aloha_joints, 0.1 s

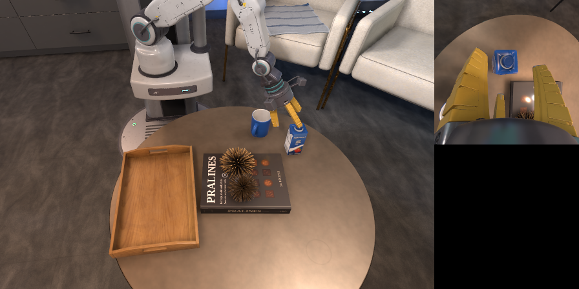R joints -60 52 108 -12 136, 328 474 583, 27 47 -84, 92 15 37, 86. Torso joints 245. Camera 998 127 1258, -66 7 -75, 12 99 -1
[-1.055, 0.901, 1.883, -0.216, 2.381, 0.86, 0.245]

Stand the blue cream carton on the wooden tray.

[-1.048, 0.977, 1.973, -0.534, 2.263, 1.00, 0.245]
